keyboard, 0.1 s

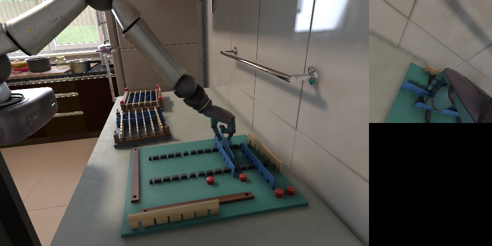R 120 386 742, 9 100 0, 99 -9 -8, 6, tips 15 32 124, 15 63 125, 6 43 74, -10 40 66, -21 39 59. Base. Camera 437, -3 40 92, 100 6 0

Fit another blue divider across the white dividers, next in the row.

> x6 index 1 -2 0
